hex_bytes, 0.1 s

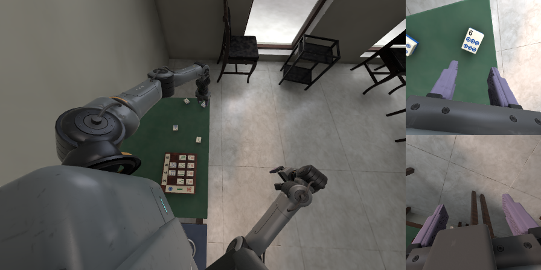R 384 710 34, 0 100 0, 51 0 -86, 94. L 2 839 580, 0 100 -1, 90 -1 -43, 51. Base. Head 59 69. Camera 928, 0 93 36, 100 0 0

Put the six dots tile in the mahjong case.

80080080080080080000085E7E07C080180A89D758800800800800800
